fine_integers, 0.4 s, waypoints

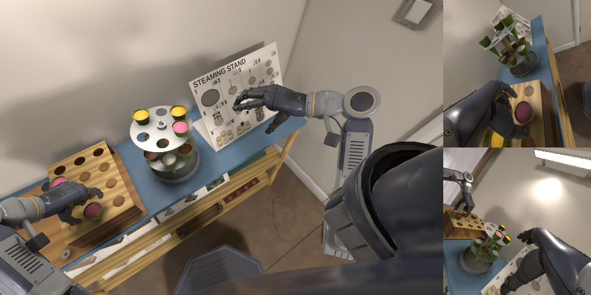R 410 -230 313, 35 45 -82, 50 65 57, 96, tips 15 -12 123, 21 106 124, 4 106 125, -13 107 122, -28 104 102. L 390 274 147, 0 0 -100, -68 74 0, 44, tips 15 -6 124, 15 -88 125, 6 -43 74, -9 -41 66, -21 -39 60. Base. Camera 98 -24 734, 51 -19 -84, -34 -94 0
40978,-23016,31265,9135,26729,8423,9600,1494,-1204,12306,2110,10566,12424,396,10634,12532,-1254,10670,12162,-2815,10437,10222,39000,27397,14668,11402,-29266,-51,4401,1496,-645,12417,1514,-8751,12494,614,-4342,7408,-950,-4059,6625,-2099,-3893,5961,0,0,0

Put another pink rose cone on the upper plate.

40967,-23029,31269,9134,26727,8423,9600,1492,-1200,12307,2112,10562,12425,393,10631,12533,-1256,10666,12164,-2816,10434,10224,39020,27500,12539,11400,-29268,-47,3259,1498,-1342,12418,1516,-7688,12495,616,-4347,7402,-953,-4066,6630,-2077,-3885,5960,-2,-1,0
